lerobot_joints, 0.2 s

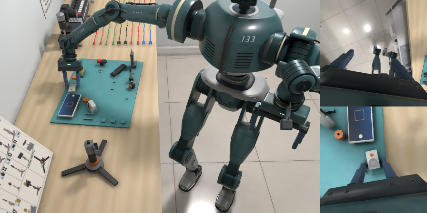R joints 19 84 -72 41 -16 59 -112, 269 -705 24, 38 25 -89, 57 -82 1, 46. L joints 129 57 -107 112 -65 98 -127, 387 253 372, 0 0 -100, 0 -100 0, 110. Torso joints 396. Base. Camera 1003 269 1025, -59 -37 -71, -53 85 0
{"right_j1.pos": 19.1, "right_j2.pos": 84.0, "right_j3.pos": -71.8, "right_j4.pos": 40.5, "right_j5.pos": -16.4, "right_j6.pos": 59.3, "right_j7.pos": -111.7, "right_grip.pos": 42, "left_j1.pos": 129.2, "left_j2.pos": 57.4, "left_j3.pos": -107.1, "left_j4.pos": 112.2, "left_j5.pos": -64.8, "left_j6.pos": 97.6, "left_j7.pos": -126.6, "left_grip.pos": 100, "t1.pos": 395.8, "forward.pos": 0.0, "left.pos": 0.0, "turn_left.pos": 0.0}

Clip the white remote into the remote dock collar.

{"right_j1.pos": 19.2, "right_j2.pos": 84.7, "right_j3.pos": -71.7, "right_j4.pos": 41.5, "right_j5.pos": -16.6, "right_j6.pos": 59.0, "right_j7.pos": -111.3, "right_grip.pos": 6, "left_j1.pos": 129.3, "left_j2.pos": 57.4, "left_j3.pos": -107.1, "left_j4.pos": 112.2, "left_j5.pos": -64.8, "left_j6.pos": 97.6, "left_j7.pos": -126.6, "left_grip.pos": 100, "t1.pos": 395.8, "forward.pos": 0.0, "left.pos": 0.0, "turn_left.pos": 0.0}
